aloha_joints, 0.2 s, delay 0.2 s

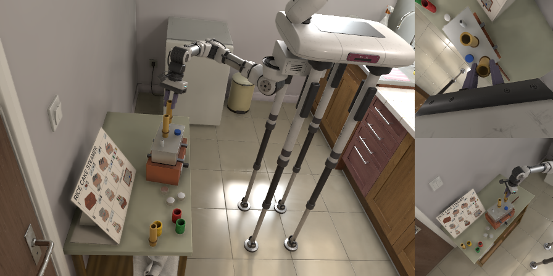R joints 42 96 -74 108 99 -88 7, 722 144 318, 13 23 -96, 87 -50 0, 26. Torso joints 673. Base. Camera 715 1347 1113, -12 -77 -62, -99 6 12
[0.739, 1.679, -1.284, 1.879, 1.729, -1.544, 0.122, 0.24, 0.673, 0.000, 0.000, 0.000]

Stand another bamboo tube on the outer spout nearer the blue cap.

[0.745, 1.642, -1.319, 1.902, 1.685, -1.520, 0.126, 0.21, 0.673, 0.000, 0.000, 0.000]
